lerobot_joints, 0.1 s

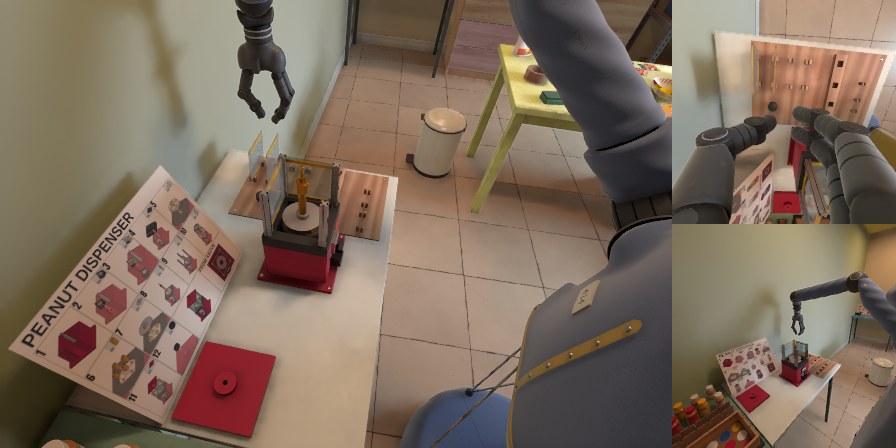R joints 131 15 -142 71 -70 50 -63, 926 -239 267, -4 -1 -100, -95 -31 4, 19, tips 0 -22 177, 15 20 178, -15 21 179. Torso joints 499. Base. Camera 402 451 788, 28 -61 -74, -89 -46 5
{"j1.pos": 131.0, "j2.pos": 15.3, "j3.pos": -142.5, "j4.pos": 70.5, "j5.pos": -70.0, "j6.pos": 50.3, "j7.pos": -63.4, "grip.pos": 13, "thumb_x.pos": 0.0, "thumb_y.pos": -21.6, "thumb_z.pos": 176.8, "index_x.pos": 15.2, "index_y.pos": 20.0, "index_z.pos": 178.1, "middle_x.pos": -15.2, "middle_y.pos": 20.8, "middle_z.pos": 178.7, "t1.pos": 499.0, "forward.pos": 0.0, "left.pos": 0.0, "turn_left.pos": 0.0}

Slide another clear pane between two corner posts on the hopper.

{"j1.pos": 127.0, "j2.pos": 17.4, "j3.pos": -140.9, "j4.pos": 68.6, "j5.pos": -70.3, "j6.pos": 46.3, "j7.pos": -64.9, "grip.pos": 13, "thumb_x.pos": 0.0, "thumb_y.pos": -21.7, "thumb_z.pos": 176.8, "index_x.pos": 15.2, "index_y.pos": 19.9, "index_z.pos": 178.0, "middle_x.pos": -15.2, "middle_y.pos": 20.9, "middle_z.pos": 178.6, "t1.pos": 498.0, "forward.pos": 0.0, "left.pos": 0.0, "turn_left.pos": 0.0}
